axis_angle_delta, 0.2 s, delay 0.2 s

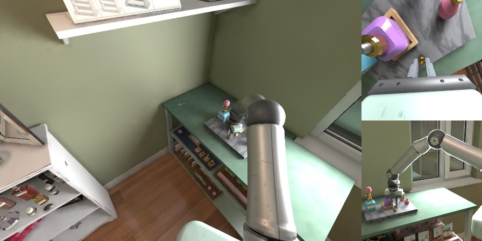R 662 134 60, 0 0 -100, -87 -49 0, 18. Base. Camera 6 182 794, 64 27 -72, 39 -92 0

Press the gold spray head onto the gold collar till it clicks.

position: 0.0 0.0 0.4; gripper: 0.0
